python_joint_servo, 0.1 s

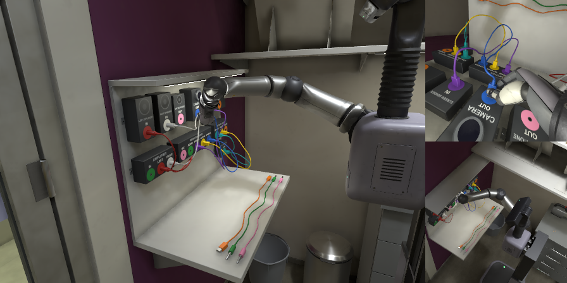R joints 115 18 78 74 66 97 88, 626 -116 350, 77 -64 -8, -10 1 -99, 0, tips 19 38 102, 13 52 106, 6 38 53, -9 36 47. Torso joints 801. Base. Camera 168 723 534, 42 -86 -30, -90 -43 -4
arm.servo_j([2.006, 0.309, 1.357, 1.297, 1.146, 1.692, 1.539])
arm.gripper.move(0.000)
arm.move_thumb(0.019, 0.038, 0.102)
arm.move_index(0.013, 0.052, 0.106)
arm.move_middle(0.006, 0.038, 0.053)
arm.move_ring(-0.009, 0.036, 0.047)
torso.move(0.801)
base.move(0.000, 0.000, 0.000)

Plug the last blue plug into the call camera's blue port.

arm.servo_j([2.007, 0.297, 1.361, 1.260, 1.155, 1.692, 1.512])
arm.move_thumb(0.019, 0.069, 0.081)
arm.move_index(0.022, 0.011, 0.079)
